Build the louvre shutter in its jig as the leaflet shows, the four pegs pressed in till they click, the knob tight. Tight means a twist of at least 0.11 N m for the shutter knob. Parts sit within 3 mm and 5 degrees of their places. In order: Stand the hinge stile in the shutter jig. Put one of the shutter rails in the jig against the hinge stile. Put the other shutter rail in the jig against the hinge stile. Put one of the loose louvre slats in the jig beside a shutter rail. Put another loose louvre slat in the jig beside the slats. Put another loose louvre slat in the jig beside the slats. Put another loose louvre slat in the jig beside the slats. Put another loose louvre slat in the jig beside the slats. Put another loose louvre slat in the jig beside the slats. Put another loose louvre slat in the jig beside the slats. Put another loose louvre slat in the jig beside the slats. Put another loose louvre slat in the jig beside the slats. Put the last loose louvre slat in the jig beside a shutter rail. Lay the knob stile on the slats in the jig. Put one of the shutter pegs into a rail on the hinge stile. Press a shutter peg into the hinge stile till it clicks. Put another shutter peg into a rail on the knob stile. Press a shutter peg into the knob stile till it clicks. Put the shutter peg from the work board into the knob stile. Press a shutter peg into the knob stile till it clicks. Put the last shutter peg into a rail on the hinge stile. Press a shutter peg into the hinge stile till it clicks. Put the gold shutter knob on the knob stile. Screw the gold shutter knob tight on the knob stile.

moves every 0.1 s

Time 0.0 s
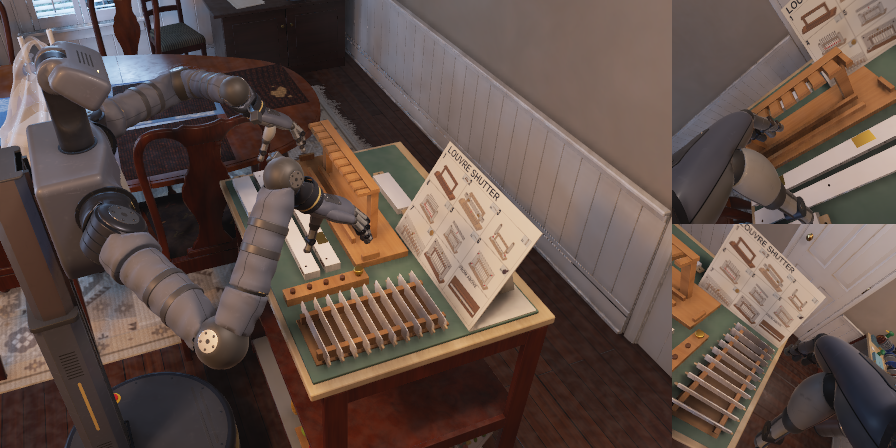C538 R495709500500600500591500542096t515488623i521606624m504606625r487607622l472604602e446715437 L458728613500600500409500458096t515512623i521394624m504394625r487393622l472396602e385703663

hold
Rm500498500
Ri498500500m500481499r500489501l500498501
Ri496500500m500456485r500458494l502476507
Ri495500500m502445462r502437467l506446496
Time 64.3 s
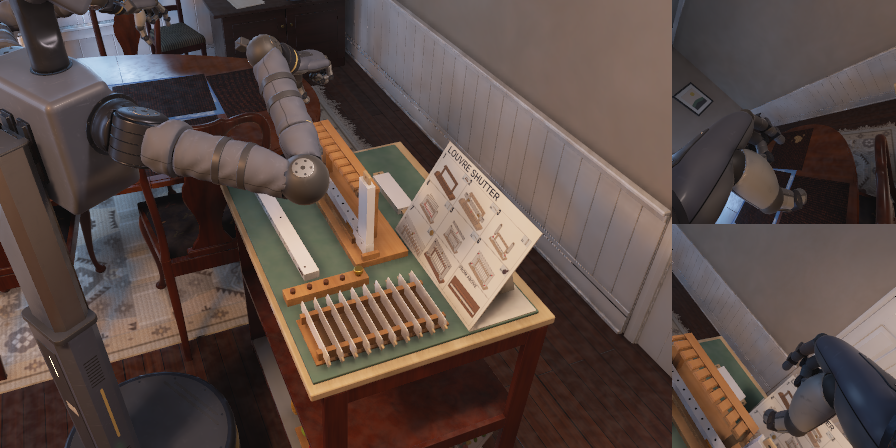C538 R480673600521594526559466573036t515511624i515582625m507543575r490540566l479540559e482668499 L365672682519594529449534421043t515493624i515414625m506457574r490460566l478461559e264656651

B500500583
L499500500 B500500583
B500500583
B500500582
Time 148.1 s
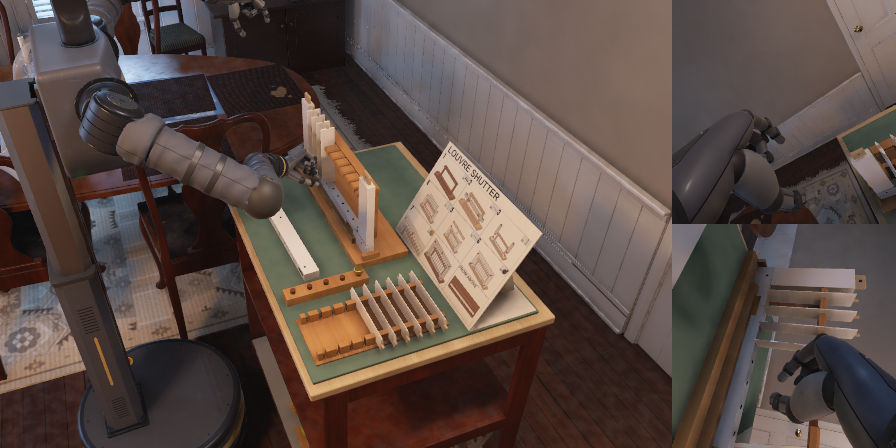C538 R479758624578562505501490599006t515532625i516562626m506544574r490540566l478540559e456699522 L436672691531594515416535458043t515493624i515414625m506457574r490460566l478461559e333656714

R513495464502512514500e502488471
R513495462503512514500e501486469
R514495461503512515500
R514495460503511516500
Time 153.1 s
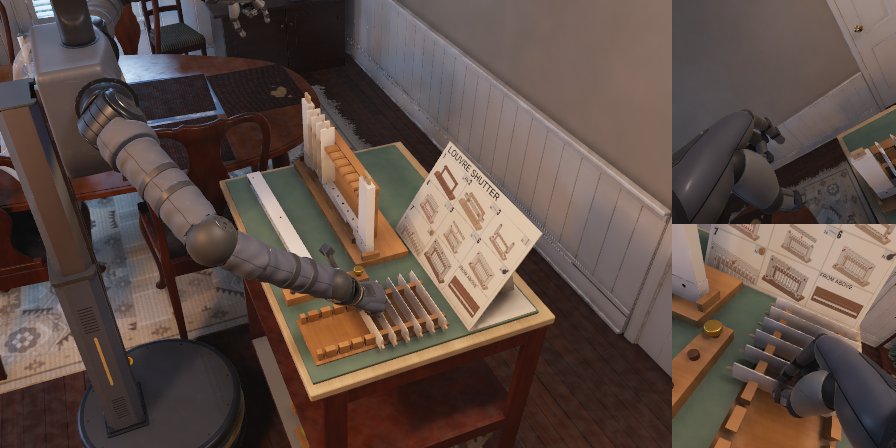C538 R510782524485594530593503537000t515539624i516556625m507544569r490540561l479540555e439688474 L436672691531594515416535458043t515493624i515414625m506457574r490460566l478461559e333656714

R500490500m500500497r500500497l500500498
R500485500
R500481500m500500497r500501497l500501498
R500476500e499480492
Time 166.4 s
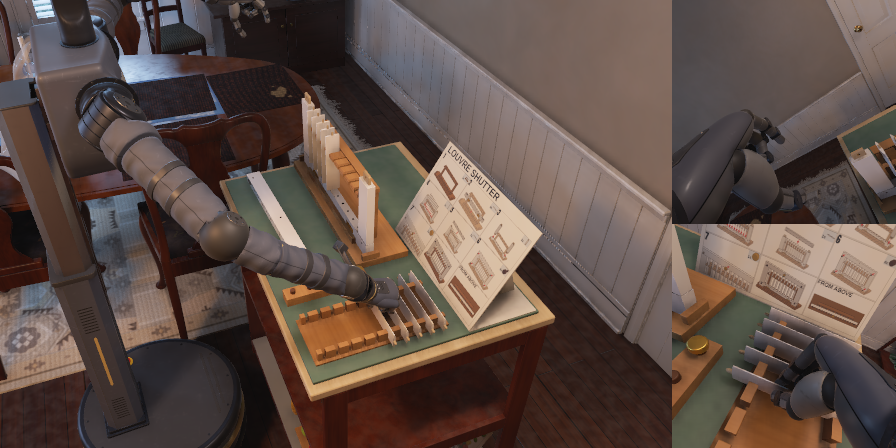C538 R518783527485594531593502537000t515536624i516553626m506543572r490540564l479539558e443690481 L436672691531594515416535457043t515493624i515414625m506457574r490460566l478461559e333656714

Rm500500497r500500497
R500499500m500500497r500500497l501501497
R500496500t501514495i501486494m500500497
R500492500m500500497r500500497l500500498
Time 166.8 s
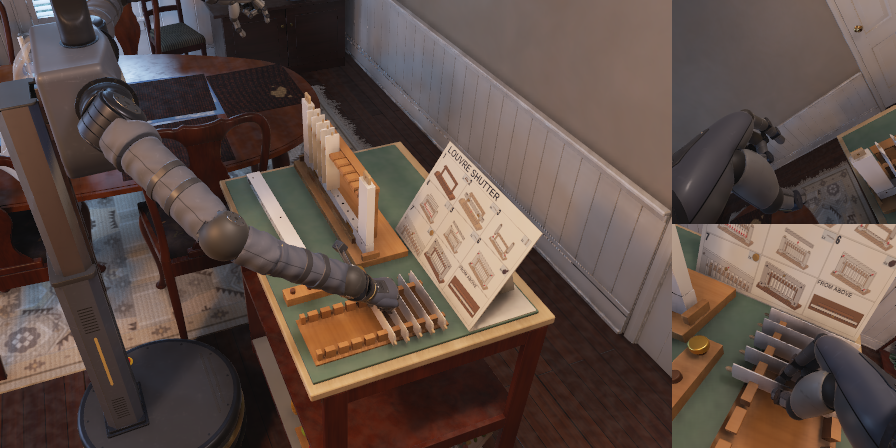C538 R518782527485594531593502537000t516538624i517554626m506543568r490540561l479540555e443690481 L436672691531594515416535458043t515493624i515414625m506457574r490460566l478461559e333656714

R500488500m500500497r500501497l500500498
R500484500
R500478500m500500497r500501498l500501498
R499473501500499499500
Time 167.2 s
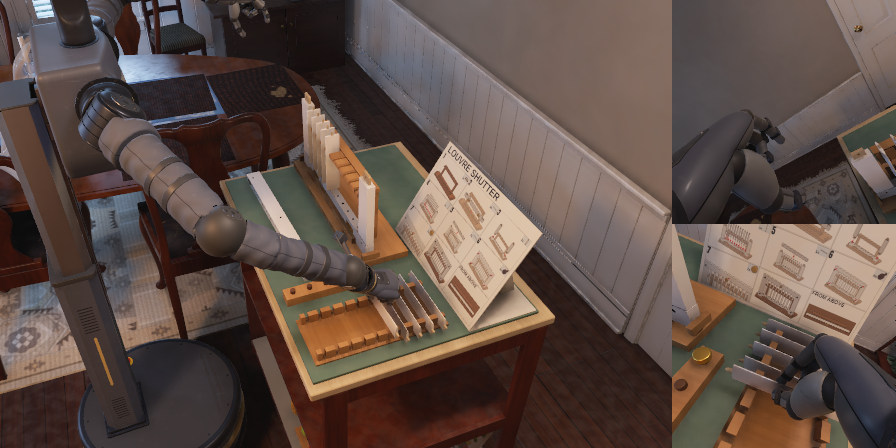C538 R518774527486594531593502537000t515538624i516554626m506544565r490541558l479541553e443685477 L436672691531594515416535458043t515493624i515414625m506457574r490460566l478461559e333656714

R497466507497495496500
R494462513495490493500m500501498r500501499l500501499
R491465518494487491500e500473491
R489473520493486490500e500477494
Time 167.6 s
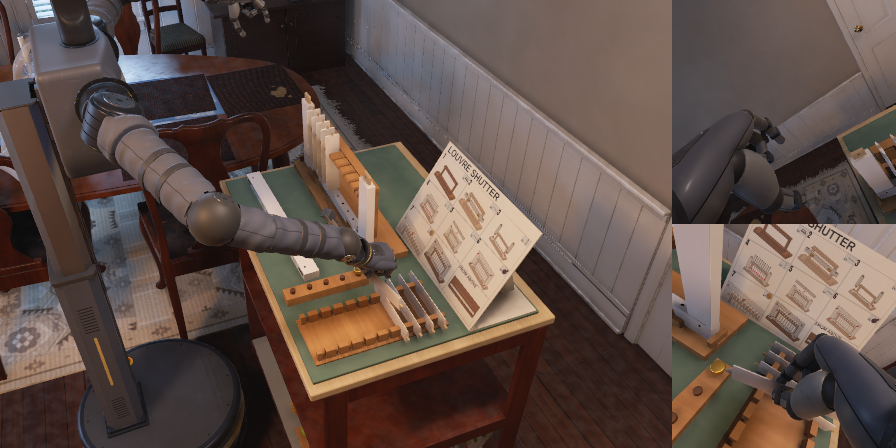C538 R515759533493597522586495551000t515538624i516554626m506545563r490542557l478542552e442673472 L436672691531594516416535458043t515493624i515414625m506457574r490460566l478461559e333656714

R490478521492486489500r499501499l500500499e500483496
R489481521493487489500
R488482522493487488500
R487484523493487488500
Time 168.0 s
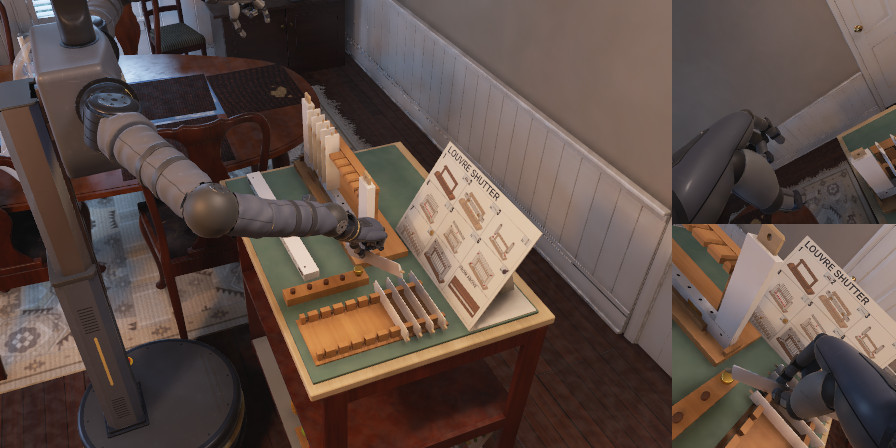C538 R511751541507599511572487568000t515538624i516554626m506545563r490542556l478542551e442667470 L436672691531594515416535457043t515493624i515414625m506457574r490460566l478461559e333656714

R487485524493487488500
R486487524494487488500
R486488524494487487500
R486489524494488486500
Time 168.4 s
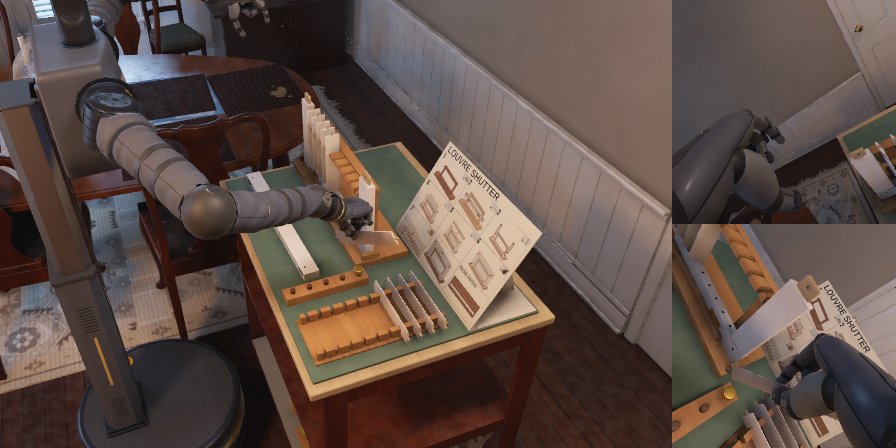C538 R506745551524597505555482582000t515538624i516554626m506545563r490542556l478542551e441668470 L436672691531594515416535457043t515493624i515414625m506457574r490460566l478461559e333656714

R485490526495489486500
R484491526495489485500
R483492527496489485500
R483494529496489485500
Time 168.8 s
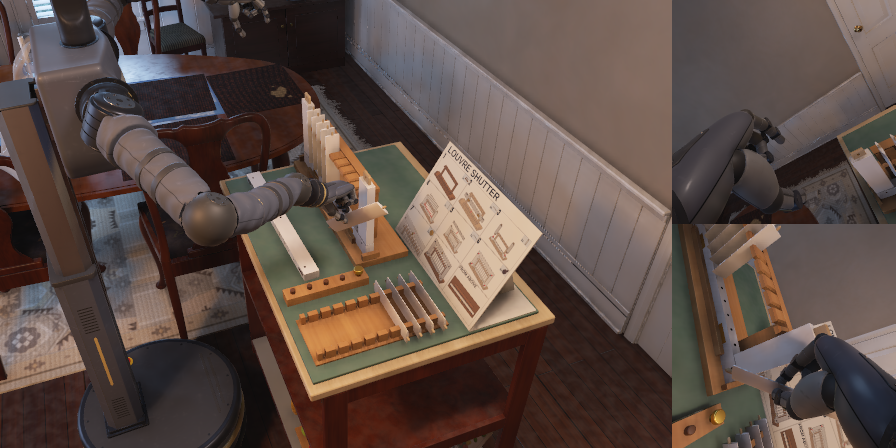C538 R499741563544590505536477590000t515538624i516554626m506545563r490542556l478542551e441672470 L436672691531594515416535458043t515493624i515414625m506457574r490460566l478461559e333656714

R482496530497490484500
R482497530497491483500
R481499531498491483500
R481500533499491483500
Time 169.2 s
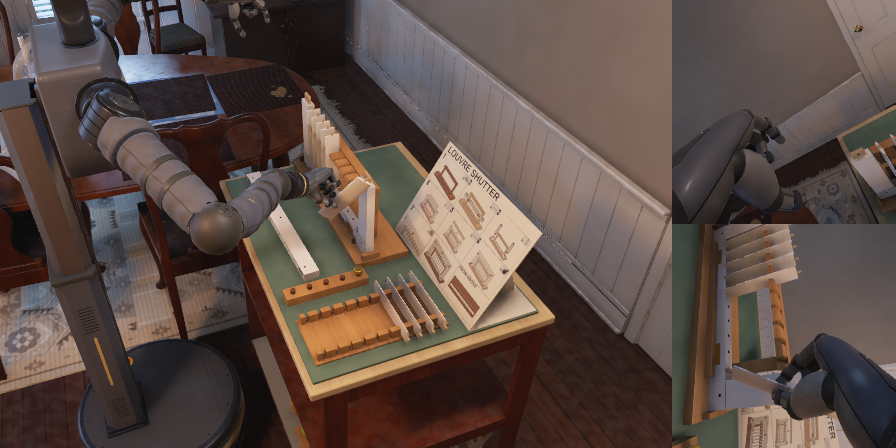C538 R492740576564576509517474595000t515538624i516554626m506545563r490542556l478542551e442680474 L436672691531594515416535458043t515493624i515414625m506457574r490460566l478461559e333656714

R480503534499492483500e505525518
R481505535499492482500e505527521
R481507537500492482500e503531524
R482509537500493482500
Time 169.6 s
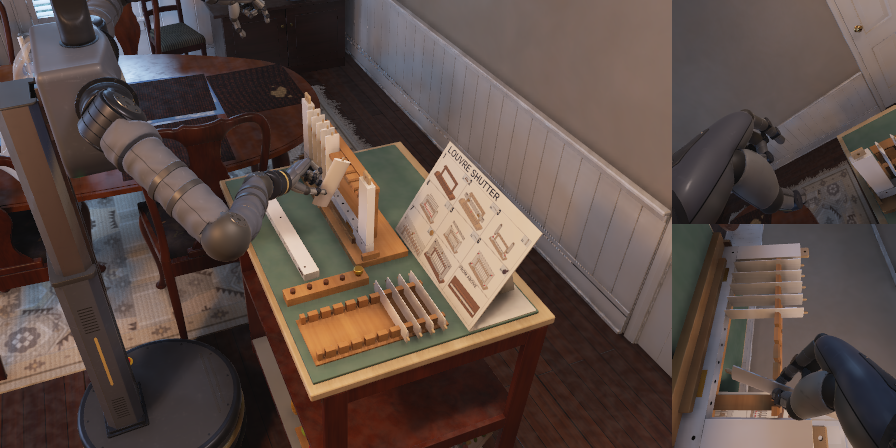C538 R484742592580557517499472596000t515538624i516554626m506545563r490542556l478542551e444692483 L436672691531594515416535457043t515493624i515414625m506457574r490460566l478461559e333656714

R484511538500493482500
R485513538499493482500
R488514537498493482500e499527531
R492515536498492482500e499523532
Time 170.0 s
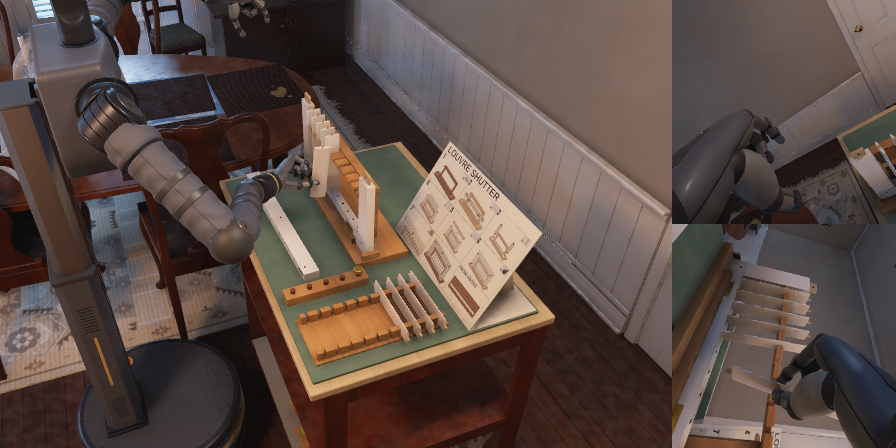C538 R478746609590534525482476596000t515538624i516554626m506545563r490542556l478542551e443706496 L436672691531594516416535457043t515493624i515414625m506457574r490460566l478461559e333656714

R498517534497492483500e499519531
R502517531496492483500e500515529
R508517527496492484500e502510527
R514516522495492485500e505505525
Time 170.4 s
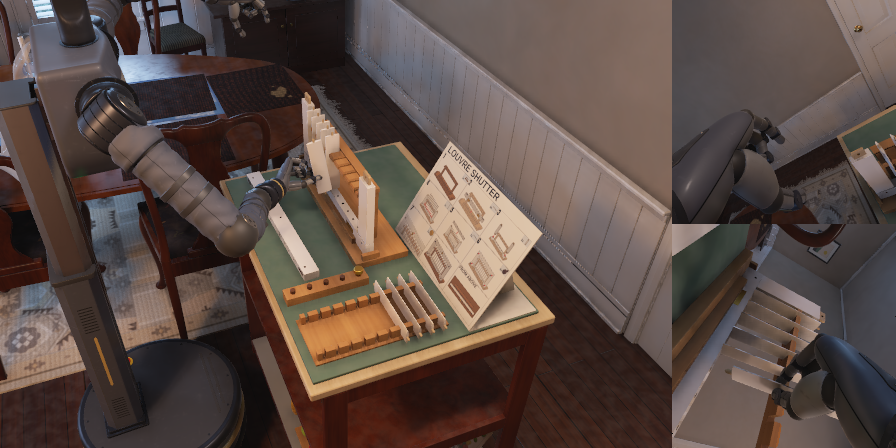C538 R480753622593513535467488593000t515538624i516554626m506545563r490542556l478542551e443713509 L436672691531594515416535457043t515493624i515414625m506457574r490460566l478461559e333656714

R517513516495493487500
R515510510496494490500
R509505504
hold
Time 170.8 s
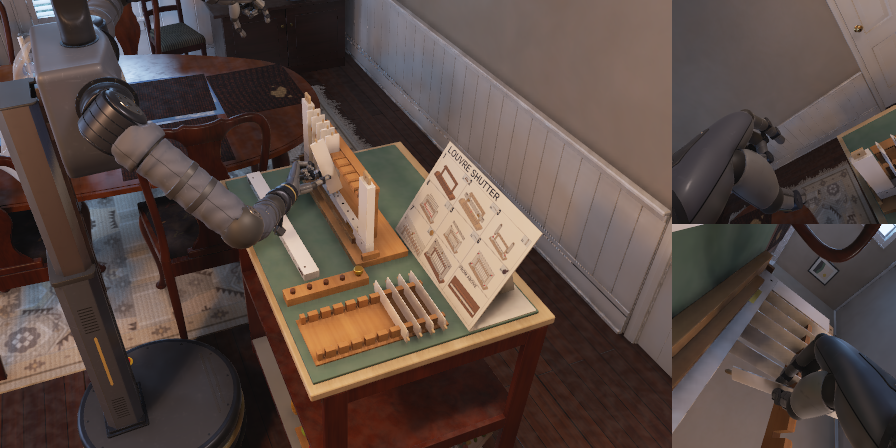C538 R485756626591503541459496591000t515538624i516554626m506545563r490542556l478542551e445713515 L436672691531594515416535457043t515493624i515414625m506457574r490460566l478461559e333656714

R500499499500500500500
hold
R500500500
R502503500500501501500
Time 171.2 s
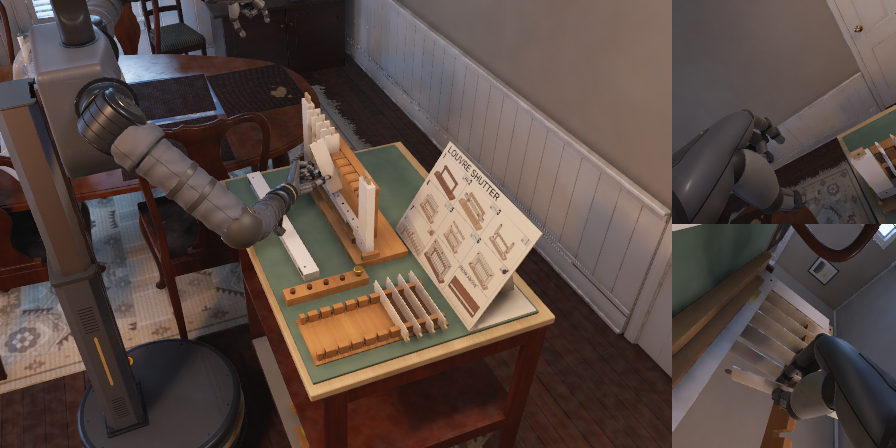C538 R485756626591503541459497591000t515538624i516554626m506545563r490542556l478542551e445713515 L436672691531594515416535458043t515493624i515414625m506457574r490460566l478461559e333656714

R503505500501501503500
R502506500
R501505500500500502500
R502503501498501504500t503513496r500501500
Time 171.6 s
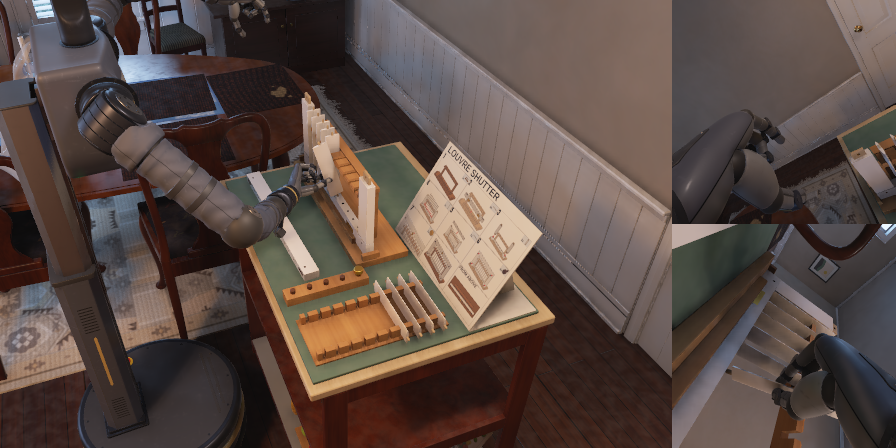C538 R486759626591507540460495592000t515538624i516554626m506545563r490542556l478542551e444714516 L436672691531594515416535458043t515493624i515414625m506457574r490460566l478461559e333656714

R504501501497501506500
R502500501498500504500
hold
hold
hold
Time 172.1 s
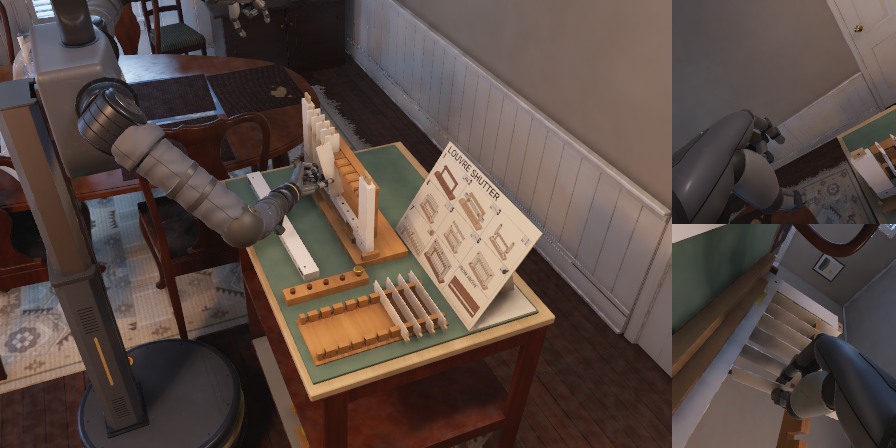C538 R487759627591512539461495592000t515538624i516554625m506545563r490543556l478542551e445713516 L436672691531594515416535458043t515493624i515414625m506457574r490460566l478461559e333656714

R504499502498502505500
R507498504496504510500
R507498505495503512500
R506499503495501511500
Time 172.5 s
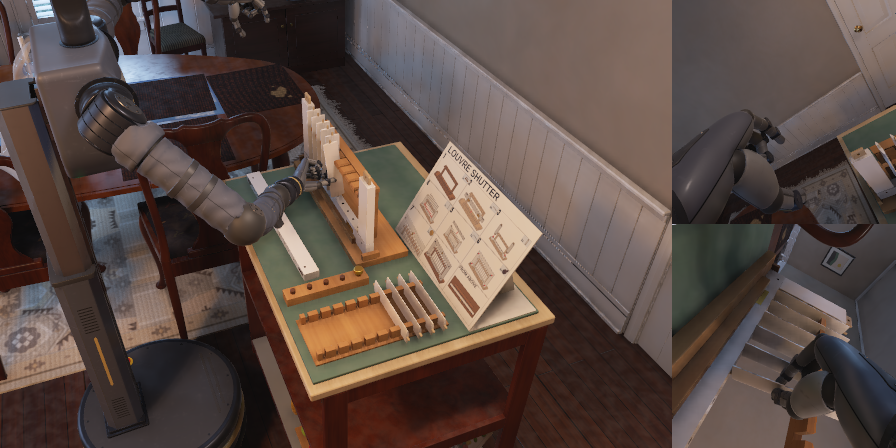C538 R489759628590525535465496594000t515538624i516554625m506545563r490543556l478542551e446712517 L436672691531594515416535457043t515493624i515414625m506457574r490460566l478461559e333656714

R505500502497500508500
R504501501498500506500
hold
hold
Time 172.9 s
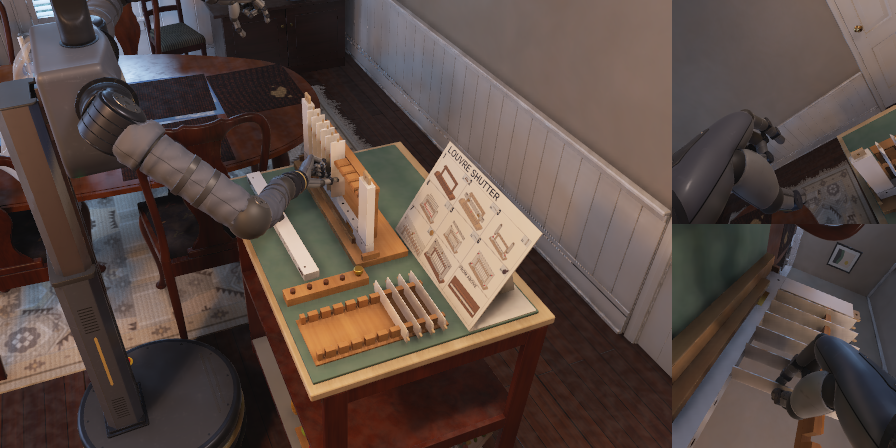C538 R491760629588534534466496594000t515538624i516554625m506545563r490543556l478542551e449708518 L436672691531594515416535458043t515493624i515414625m506457574r490460566l478461559e333656714

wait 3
Rt502510496i502489496
Rt501503499i501496499
Rt500499500i500501500
Rt500498500i499502500
Rt500497500i499503500
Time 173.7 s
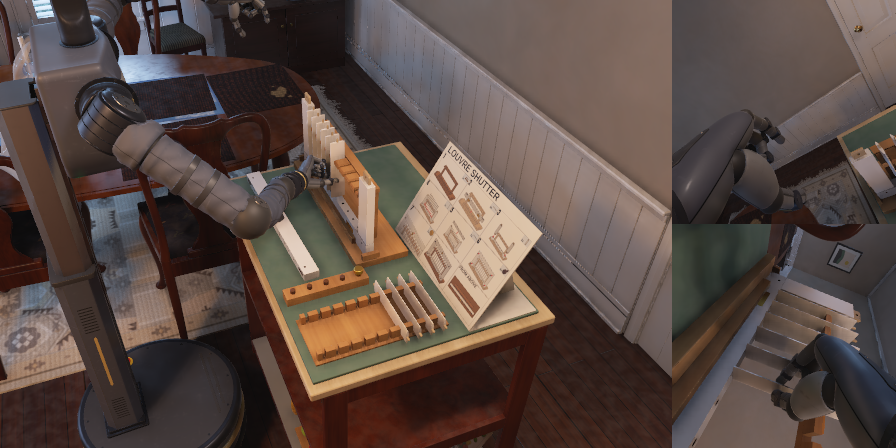C538 R491760628588534534466496594000t515536624i516556626m506545563r490543556l478542551e449708518 L436672691531594515416535457043t515493624i515414625m506457574r490460566l478461559e333656714

Rt500496500i499504500
Rt500496500i499505499m500499505r500498503l501499504
Rt500498500m500499504r500499503l500499503
Ri500503500m500499508r500498507l501498506
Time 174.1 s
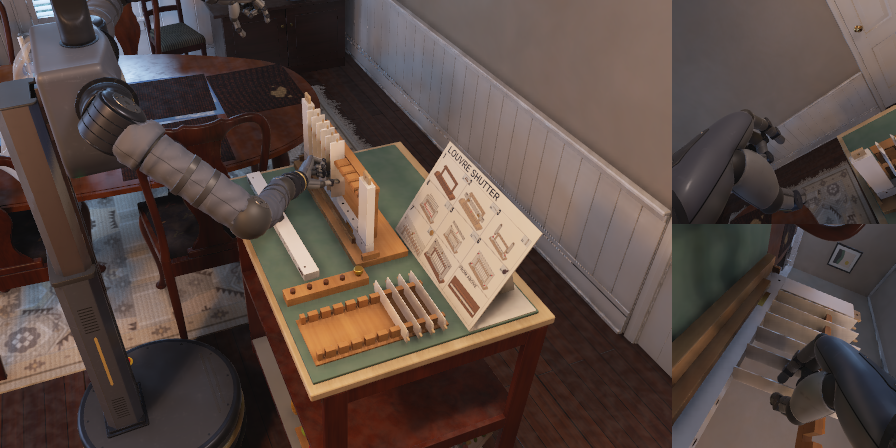C538 R491760628588534534466496594005t514532624i515561625m507544567r490542559l478541554e449709518 L436672691531594515416535457043t515493624i515414625m506457574r490460566l478461559e333656714

Rr500500504l500499503
R499499500m500501504r500500504l500500503
R496499498m500500502r500500502l500500502
R492499496m500500502r500500502
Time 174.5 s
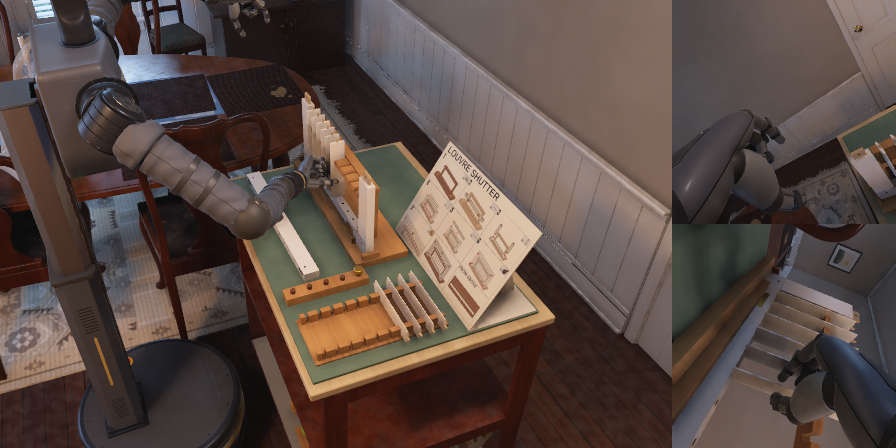C538 R490760628588534534466496594006t515532624i516562626m507544572r490541564l478540558e449708517 L436672691531594515416535457043t515493624i515414625m506457574r490460566l478461559e333656714

R484499494
R479499491500501501500m500500502r500499501l501500501e499498491
R482499487500506504500r500499501
R490499482500512508500l501500501
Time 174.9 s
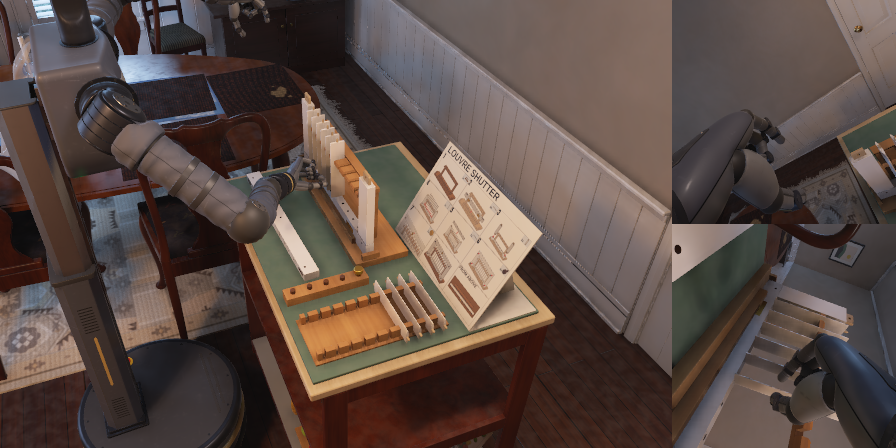C538 R483759624588536530469495595005t515532624i516562626m507543574r490541565l479539559e448708514 L436672691531594515416535458043t515493624i515414625m506457574r490460566l478461559e333656714

R497500477501514511500r500500501
R503499472503514512500
R508499469503514512500
R510500467503514512500e500491481
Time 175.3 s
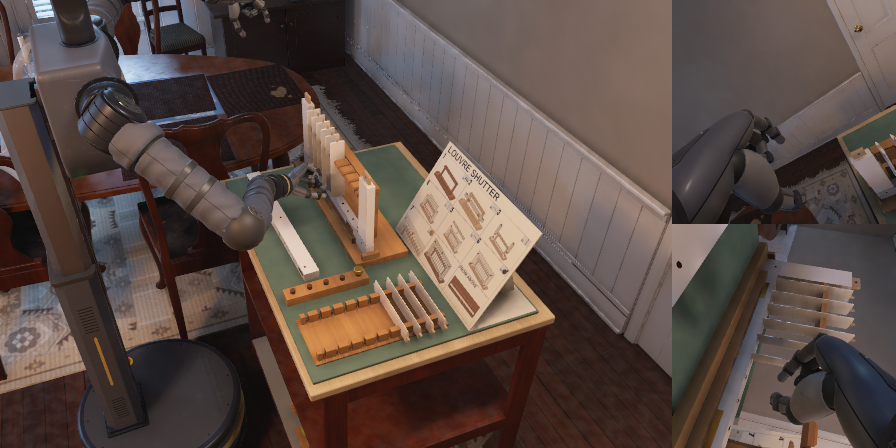C538 R484760610584553512494488599005t515532624i516562626m507543574r490541566l479539559e447707507 L436672691531594515416535458043t515493624i515414625m506457574r490460566l478461559e333656714

R511500466503514513500
R512499465502513514500
R513500465502512514500
R514500464502512513500
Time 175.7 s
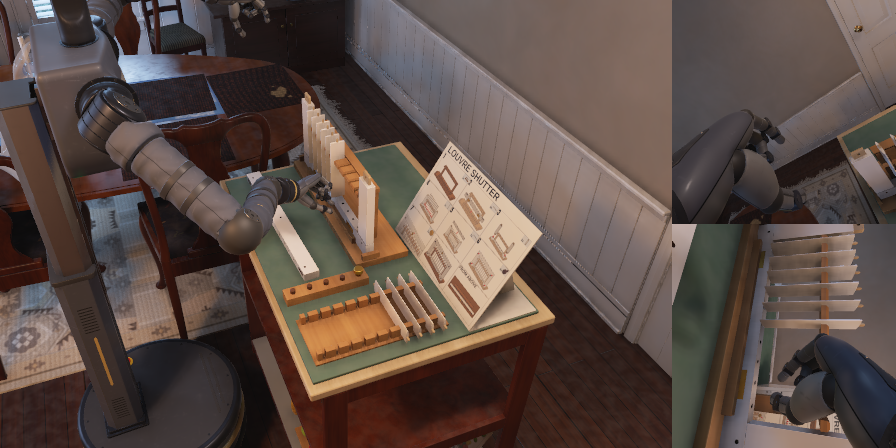C538 R490760594573569498516486598005t515532624i516562626m507543574r490541566l479539559e447701497 L436672691531594515416535457043t515493624i515414625m506457574r490460566l478461559e333656714

R515500463501512514500
R516500463501512515500
R517500464502512514500e502479483
R516501464501512514500
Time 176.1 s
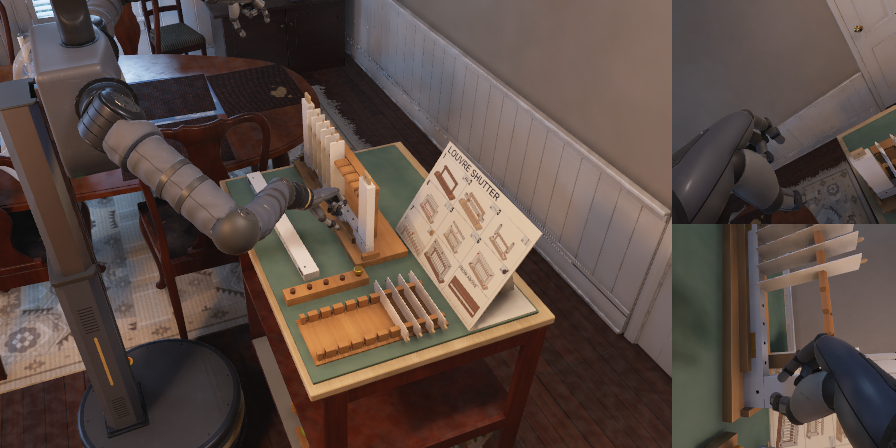C538 R496761578555583488535489593005t515532624i516562626m507543574r490541566l479539559e447694489 L436672691531594515416535458043t515493624i515414625m506457574r490460566l478461559e333656714

R517501464501512515500
R517502464502512515500
R517502465502512514500
R518503466503512514500
